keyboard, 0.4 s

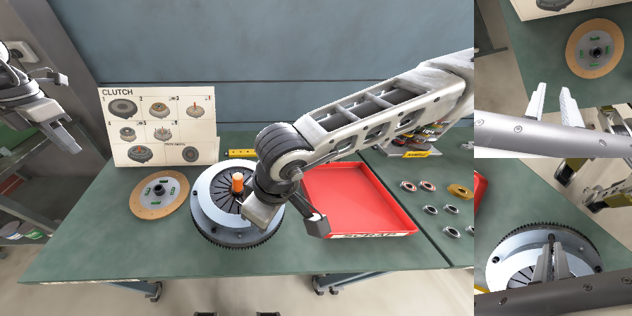R 59 351 153, 0 100 0, -63 0 -78, 5. L -419 259 299, 0 100 -1, 94 0 -35, 24. Base. Head 0 45. Camera 490, 0 71 71, 100 0 0

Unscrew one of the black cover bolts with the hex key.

R> a1 s1 q7 x5
